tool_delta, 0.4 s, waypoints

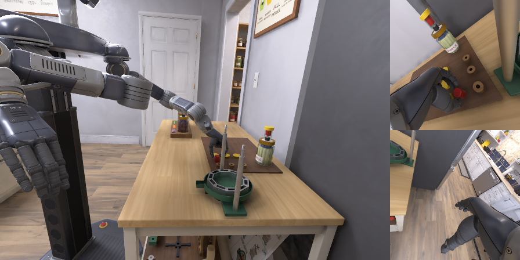R -280 197 314, 0 100 0, 87 0 -49, 96, tips 15 -12 123, 21 106 124, 4 106 125, -13 107 122, -28 104 102. L 128 361 823, 0 100 0, -97 0 -23, 31, tips 15 -24 125, 24 -71 125, 6 -68 126, -10 -40 66, -21 -39 60. Base. Camera 406, 1 28 96, 100 -5 0

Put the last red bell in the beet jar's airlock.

R500500500t500500500 L500500501500500500485t500492500i500507500m500510500r500500499l500500500 B500500500
